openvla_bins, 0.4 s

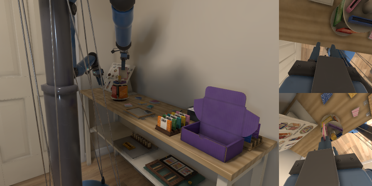R -134 -200 1501, -6 97 23, 16 24 -96, 3. L -310 -75 1486, 22 89 40, 59 21 -78, 36. Base. Camera 1253, 2 -97 -23

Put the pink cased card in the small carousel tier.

109 134 128 123 137 136 0 128 128 128 128 128 128 97 128 128 128
